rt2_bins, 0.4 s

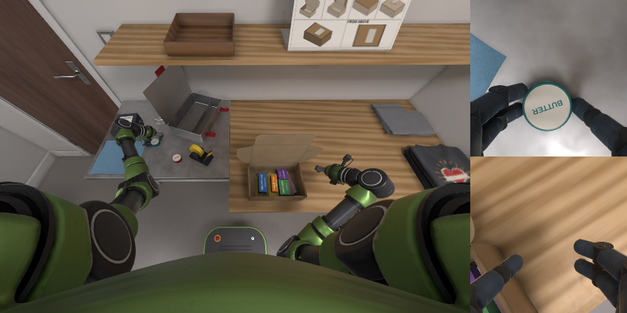R 387 -421 137, 37 -21 -91, -50 -87 0, 53, tips 0 -35 145, 12 35 146, -12 35 147. L 653 488 22, 23 12 -97, 47 -88 0, 46, tips 0 32 145, 12 -30 147, -12 -32 147. Base. Head 0 60. Camera 100 1 802, 50 0 -87, 0 -100 0

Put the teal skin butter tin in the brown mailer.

0 128 128 128 128 128 128 146 128 128 128 128 128 128 128 128 128 128 128 128 128 128 128 194 128 124 127 128 130 127 128 130 127 128 128 128 128 128
